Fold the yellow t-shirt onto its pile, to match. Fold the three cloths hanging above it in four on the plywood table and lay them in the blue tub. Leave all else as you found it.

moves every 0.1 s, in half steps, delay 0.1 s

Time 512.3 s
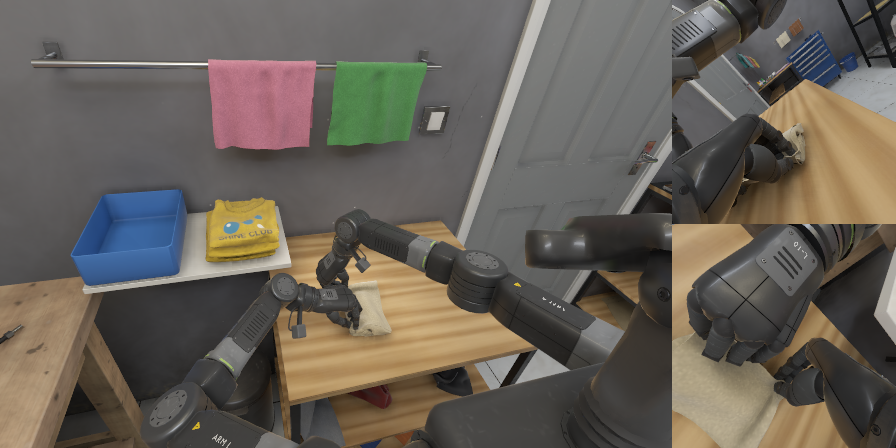C536 R515679418537591519412541477000t515539625i522551626m505551625r487547622l473549609e576616369 L522678391542590510413543477000t514462624i525450625m503451626r487453622l472451609e453645312

hold
R504492499499500504500 L504492499499500504500
R506480499498500510500 L506480499498500510500
R510462500495500517500 L510462502495500517500
R514444499493500527500e577484545 L512446502493500527500
R514432499492500531500 L512434500492500531500
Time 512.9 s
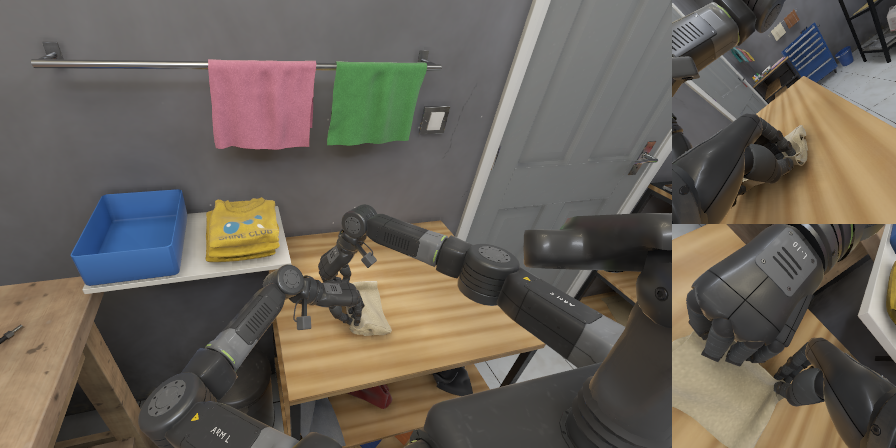C536 R516672419527595516408530476000t515539625i522551626m505551625r487547622l473549609e588615376 L523672391531595507408532476000t514462624i525450625m503451626r487453622l472451609e452638316

R513428498492500533500 L510426500492500533500
R509430497490500531500 L510428500492500531500e506434546
R508430499491500529500 L508428501493500527500e511434543
R508438501494500523500 L508438501494500521500
R506450501495500517500 L508450499495500515500
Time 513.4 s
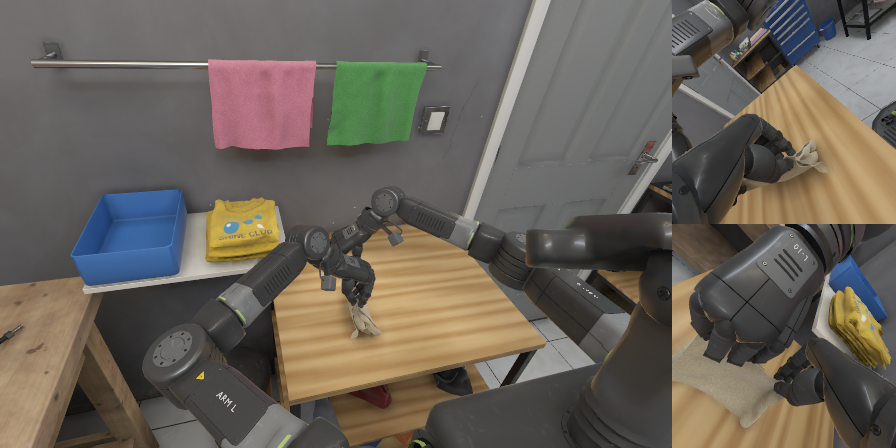C536 R517655419501600509403503475000t515539625i522551626m505551625r487547622l473549609e604612381 L524655391506600501403506475000t514462624i525450625m503451626r487453622l472451609e453622326

R504470499496500509500 L506470499498502510500
R504486499 L502484498
R502494498 L500494498500500502500
hold
hold
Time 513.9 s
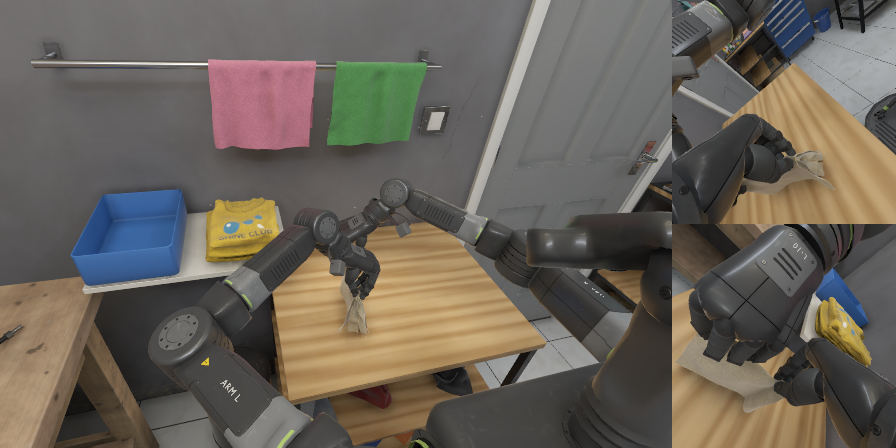C536 R517651419497600508403499475000t515539625i522551626m505551625r487547622l473549609e605612382 L524651391501600500403501475000t514462624i525450625m503451626r487453622l472451609e454619328

hold
hold
hold
hold
hold
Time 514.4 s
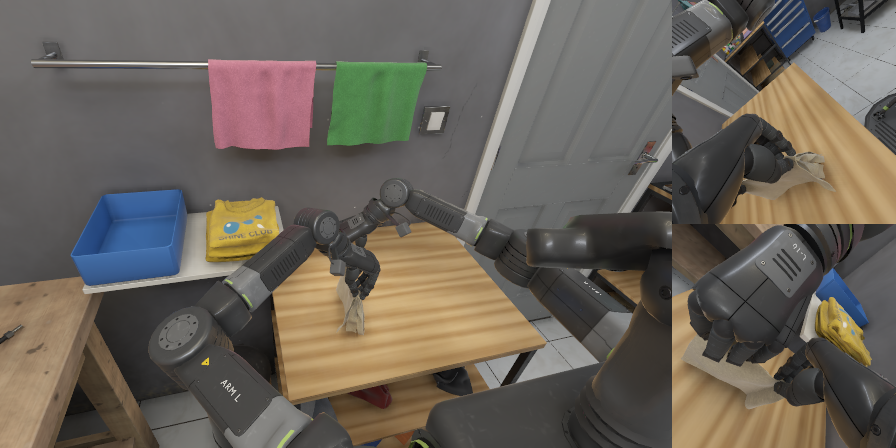C536 R517651419497600508403499475000t515539625i522551626m505551625r487547622l473549609e605612382 L524651391501600500403501475000t514462624i525450625m503451626r487453622l472451609e454619328

hold
hold
hold
hold
hold
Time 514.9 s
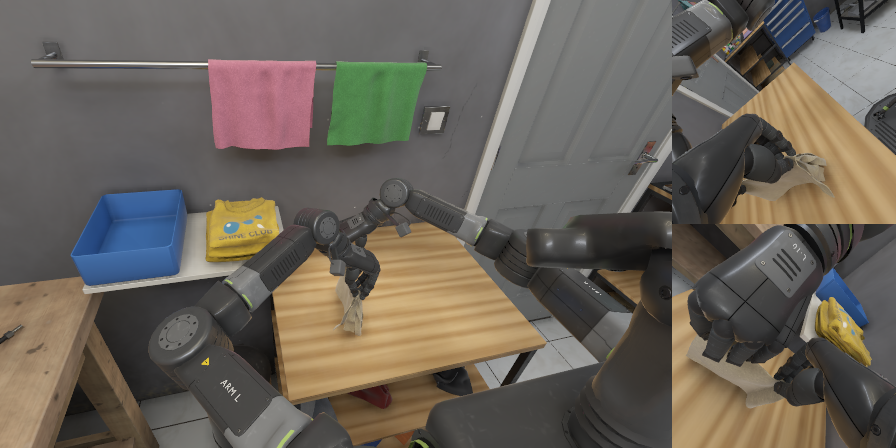C536 R517651419497600508403499475000t515539625i522551626m505551625r487547622l473549609e605612382 L524651391501600500403501475000t514462624i525450625m503451626r487453622l472451609e454619328

hold
hold
hold
hold
hold
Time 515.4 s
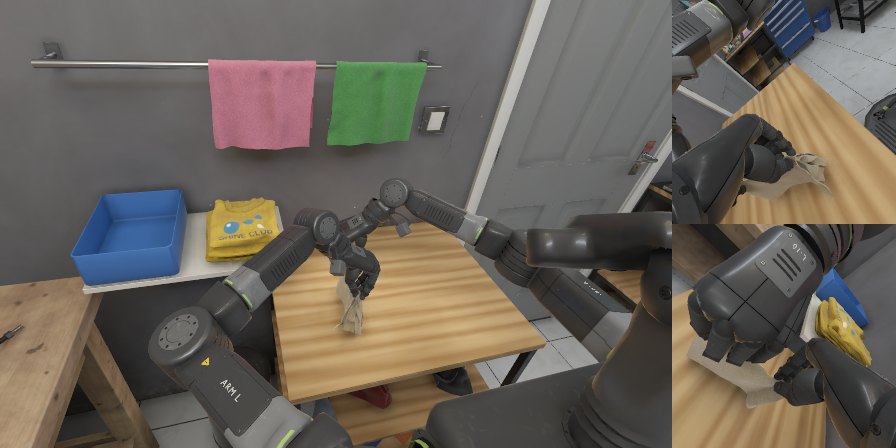C536 R517651419497600508403499475000t515539625i522551626m505551625r487547622l473549609e605612382 L524651391501600500403501475000t514462624i525450625m503451626r487453622l472451609e454619328

hold
hold
hold
hold
R508508499500500502500 L510506500
